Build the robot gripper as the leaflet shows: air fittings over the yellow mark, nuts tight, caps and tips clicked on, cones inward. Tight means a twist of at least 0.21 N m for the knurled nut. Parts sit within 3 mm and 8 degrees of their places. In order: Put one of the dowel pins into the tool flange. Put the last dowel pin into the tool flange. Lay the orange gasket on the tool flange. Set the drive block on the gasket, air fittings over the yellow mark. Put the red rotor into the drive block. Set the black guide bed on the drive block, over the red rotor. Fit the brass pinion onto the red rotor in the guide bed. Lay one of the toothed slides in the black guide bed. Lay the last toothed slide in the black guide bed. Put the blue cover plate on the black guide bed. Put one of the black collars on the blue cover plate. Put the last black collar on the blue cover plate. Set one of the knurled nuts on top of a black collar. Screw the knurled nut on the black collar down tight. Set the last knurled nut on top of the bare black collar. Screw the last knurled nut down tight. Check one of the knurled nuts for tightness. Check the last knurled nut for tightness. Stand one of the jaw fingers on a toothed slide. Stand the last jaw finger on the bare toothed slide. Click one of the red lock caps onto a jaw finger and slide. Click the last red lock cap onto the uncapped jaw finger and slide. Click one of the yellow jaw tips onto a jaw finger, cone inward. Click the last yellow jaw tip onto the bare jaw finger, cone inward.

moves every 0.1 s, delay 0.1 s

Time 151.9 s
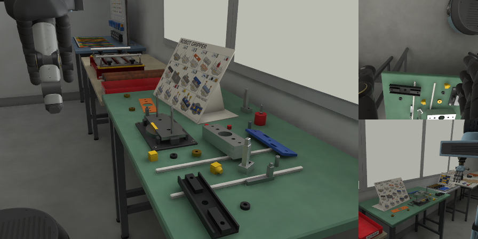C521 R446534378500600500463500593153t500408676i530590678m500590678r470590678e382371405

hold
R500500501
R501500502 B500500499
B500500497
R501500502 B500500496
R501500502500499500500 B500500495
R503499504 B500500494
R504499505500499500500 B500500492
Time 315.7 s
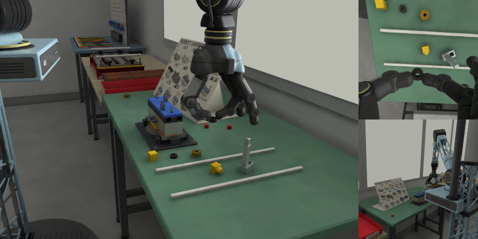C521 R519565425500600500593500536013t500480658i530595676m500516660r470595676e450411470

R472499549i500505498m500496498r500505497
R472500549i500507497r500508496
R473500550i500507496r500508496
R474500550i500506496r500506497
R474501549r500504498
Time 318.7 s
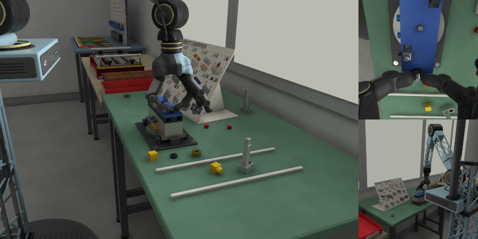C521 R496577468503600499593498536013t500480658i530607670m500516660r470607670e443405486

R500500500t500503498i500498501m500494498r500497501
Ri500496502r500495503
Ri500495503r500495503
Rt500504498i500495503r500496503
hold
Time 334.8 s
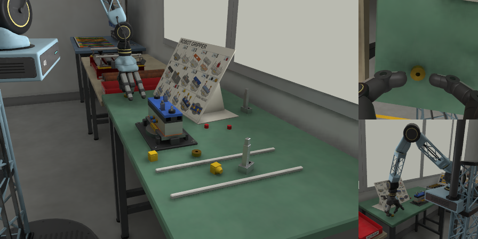C521 R439602592500600499551499414037t500469658i530625657m500529660r470624658e393428576

R499508500
hold
hold
hold
R500500499t500504500m500497500
Rt500505500m500495500
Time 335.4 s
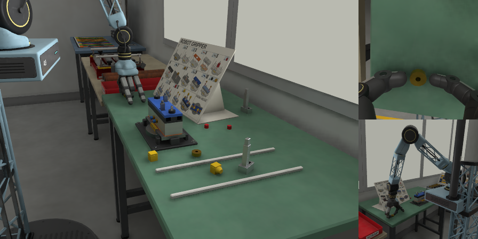C521 R439604592500600500551500414035t500470658i530625657m500528660r470624658e394429576

Rt500505500
Rt500504500m500495500
Rm500495500
Rt500498500m500499500
Rt500500498i500498502m500497498r500499500
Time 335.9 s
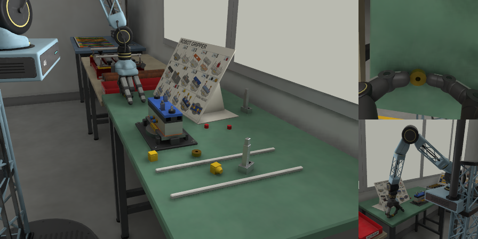C521 R439604592500600500551500414026t500474658i530625657m500523660r470624658e395429576

Rt500503498i500493506m500494497r500496503
Rt500505497i500493506m500491496r500493506
Ri500492506r500493505
Rt500506498i500492506m500491497r500493505
Ri500492506r500493505
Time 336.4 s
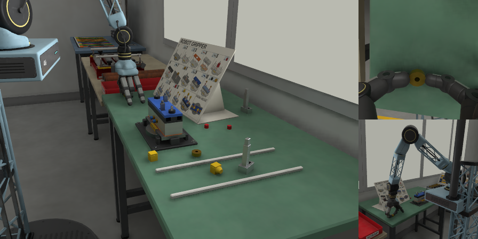C521 R439604592500600499551499414023t500474657i530616664m500521659r470615665e394429576

R500500501t500506498i500492505r500492505
R500498501t500506498i500492505r500492505
R499492501i500492505m500491496r500492505
R499483500i500492505r500492505
R500470499i500492505r500492505
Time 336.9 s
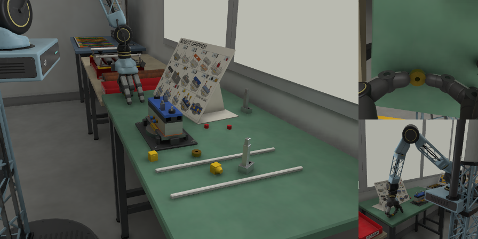C521 R439602592500600499551499414023t500475657i530608670m500521660r470608670e392428576

R501457499i500492505r500492504
R500450500i500492504
R499447500i500495502r500496502
R500449498500498500500i500497501r500496502
R503452494500495500500i500497501r500496502e480475472
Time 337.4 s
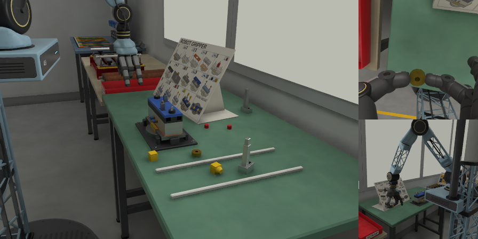C521 R439578592500600500551500414023t500475657i530597675m500521660r470598675e382415565

R508463486499489501500e493479474
R513477475499481501500e509482475
R518490465499474500500
R521496458500470500500
R522499457500468500500
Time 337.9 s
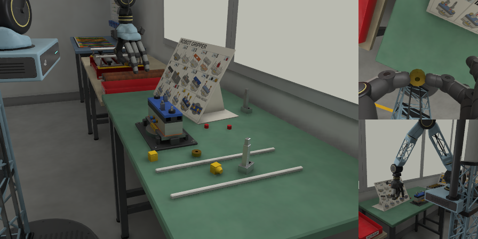C521 R445565580500600500575500434023t500475657i530594676m500521660r470595676e382403550

R522500456500467500500
R521500456500467500500
R521499457500468500500
R521499458499469500500
R521499460499470500500
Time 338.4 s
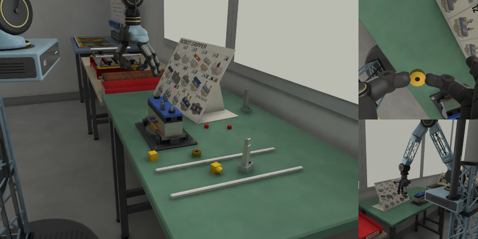C521 R456565557500600501599500488023t500475657i530594676m500521660r470595676e398397535

R519500460499470500500
R519500460500470500500
R520499460500470500500
R519499460499471500500
R519500461499472500500
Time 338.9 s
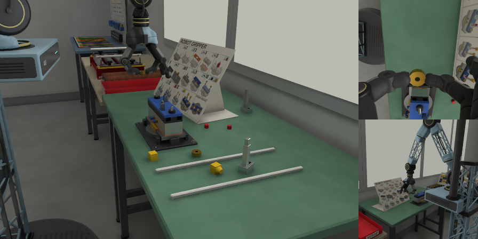C521 R467565534500600500589500546023t500475657i530594676m500521660r470595676e412395519

R519500462500472500500e517500478
R519500462500472500500
R519500462500472500500
R519501462499472500500
R518503464499473500500
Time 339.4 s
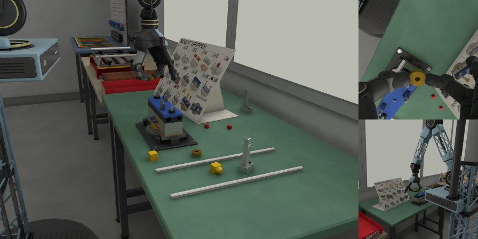C521 R477565514500600500554500584023t500475657i530594676m500521660r470595676e421395506

R514509472500479500500
R509513481500486500500
R505511490500493499500
R502506497500497499500
hold
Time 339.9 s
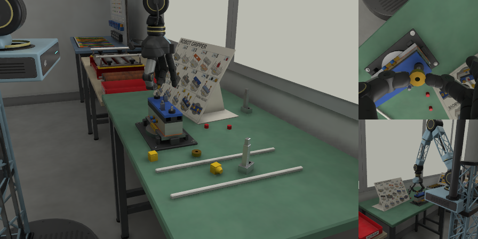C521 R481570505500600500533500595023t500475657i530594676m500521660r470595676e428397500

R500501500
hold
hold
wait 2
R500501501
R500502501501500500500
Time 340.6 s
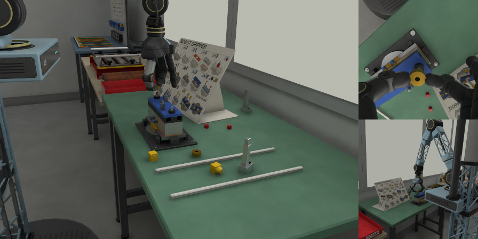C521 R481570505500600500533500595023t500475657i530594676m500521660r470595677e429397500

R501503501502499500500m500490495
R501503500502500500500
R501504500502500500500
R500504501
R500504500
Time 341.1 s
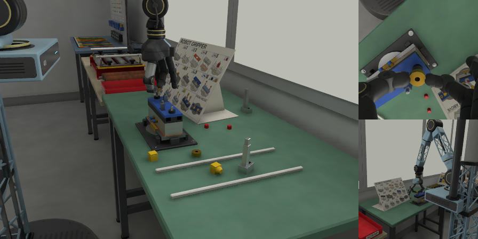C521 R482572506500600502532498595023t500475657i530594676m500521660r470595677e431399498

R500504500
R500505500
R500505500
R500505500
R500504500
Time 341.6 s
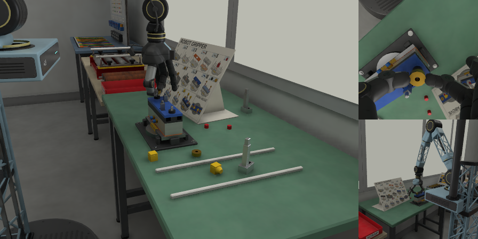C521 R482575506500600503532497595023t500475657i530594676m500521660r470595676e434400498

R500504500
R500505500
R500499500
Rt500504500
hold
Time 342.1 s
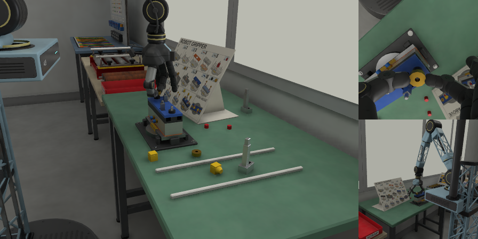C521 R482575506500600503532497595023t500475657i530594676m500521659r470595677e434400498

hold
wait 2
R500500500500508500500
R500500500500517500500
R499500500500521499500
R500500500500521499500t500506498
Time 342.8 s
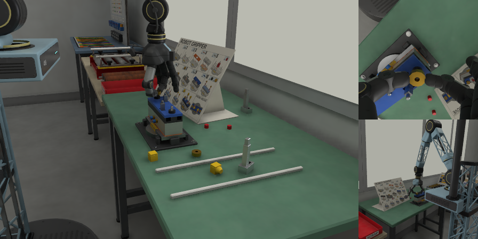C521 R482575506500600502543498590023t500474658i530594676m500520659r470595677e434400499

R500500500500520500500
R500500500500519500500
R500500500500512500500
hold
hold
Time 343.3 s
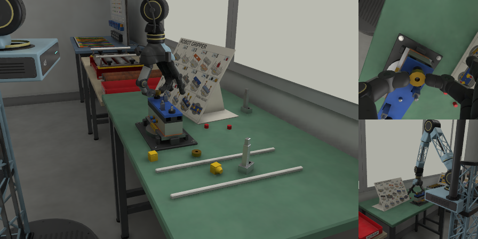C521 R482575506502600502570497571023t500475658i530594676m500520659r470595677e433400503

Rt500504499m500493497
Rt500501500m500497499
Rt500499500m500501500
hold
Rt500499500
Rt500499500m500501500
Rt500497500m500503500
Rt500496500m500504500
Rt500496500m500502500
Rt500499500i500511494m500502500r500511494
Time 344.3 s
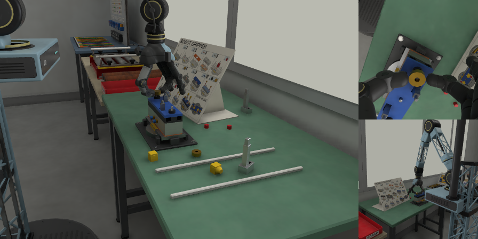C521 R482575506502600502570497572032t500470658i530594676m500525660r470595677e432400503

Rt500501500i500517491r500517491
R500500500499501501500i500517490r500519489
R498500502497501501500i500515490m500501500r500516489
R493504507i500513491r500511492
R486507511i500510493r500509492
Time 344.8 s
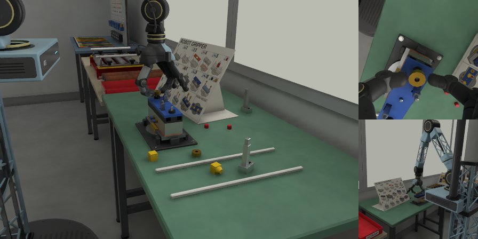C521 R481575506501600500570500571033t500471658i530615664m500527660r470617664e432401507

R483506504i500506495
R485503495r500505496
R498500487i500502498r500503497
R513500483i500504496
R518500482r500505496
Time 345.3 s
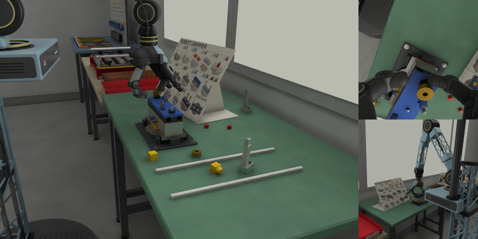C521 R477577505501600499570500571035t500471658i530622660m500529661r470620661e433401505

R518500482r500505496
R519499497m500494498
R520499515m500493498
R508500522m500498499
R492500518
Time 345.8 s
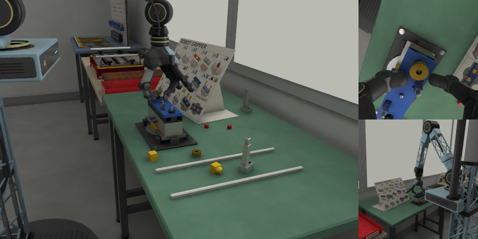C521 R487577505500600499570500571033t500470658i530622659m500526660r470624658e436403506

R481500519m500501501e490497513
R479501521500500500500t500505499m500501501e489497515
R479500506
R480500485t500505499
R494499476t500501500
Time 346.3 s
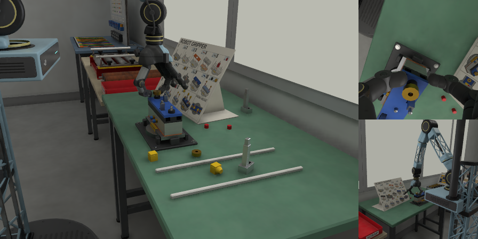C521 R477577510501600499570500571033t500471658i530622659m500527660r470624657e431401508

R511500480
R519500482t500499500
R518501481m500495498
R518500496m500493498
R520500516m500493497
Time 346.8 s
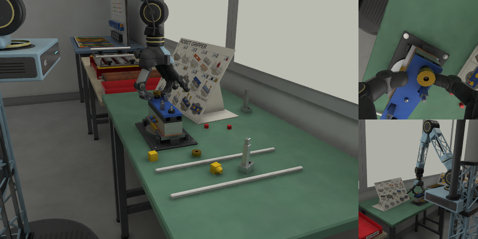C521 R482577501500600499570500571037t500471658i530622659m500531662r470624657e435402504

R508500523m500498499
R492500518m500501500
R482500518
R480500520t500505498
R479500506t500506498
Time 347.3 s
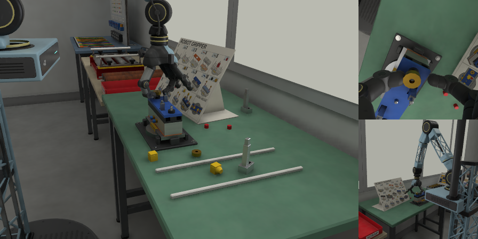C521 R482577509500600500570500571037t500467659i530622659m500527660r470624657e433402509

R479500486t500506498
R494499477t500502499
R511500479t500499500
R519500482
R517501482m500495499
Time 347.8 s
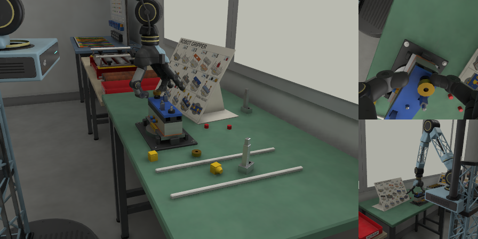C521 R478577505501600500570500572036t500472657i530622659m500532661r470624657e433401505

R518500496m500493498
R520500515m500493498
R509500521m500497499
R492500518m500500501e493500514
R481500518m500501501e489497514
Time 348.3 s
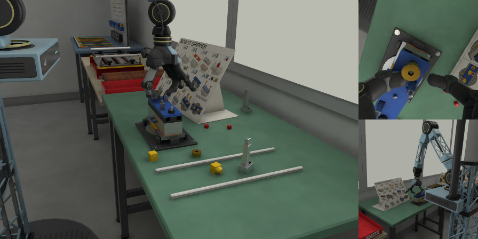C521 R486577505500600499570501571035t500467658i530622659m500526659r470624657e435403507

R479501521t500505499
R480501506
R480500485t500505499
R494499477t500501500
R510499480
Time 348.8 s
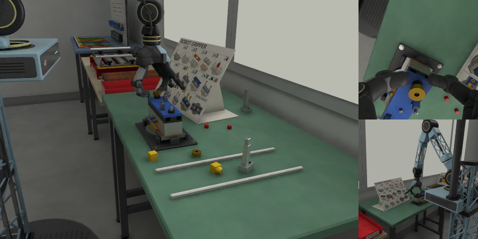C521 R476577508501600499570500571032t500471658i530622659m500526660r470624657e432401508

R519500482t500499500
R518501481m500495498
R518501496m500493497
R520500515m500493497
R508500522m500498499
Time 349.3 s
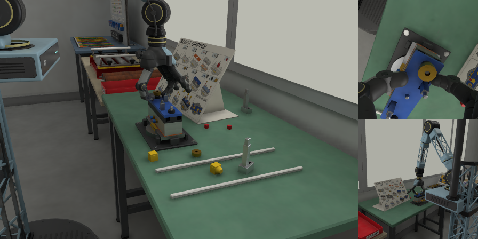C521 R485577502500600500570500571033t500471658i530622659m500527660r470624657e436403505

R492500518
R482500518m500501501
R480500520t500505499
R479500506
R480500486t500505499
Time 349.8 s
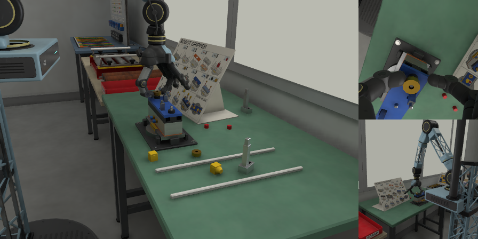C521 R480577511500600499570500571034t500469658i530622659m500526660r470624657e432401509

R494500477t500501500
R511500480
R518500482t500499500
R517501481
R518501496m500494498
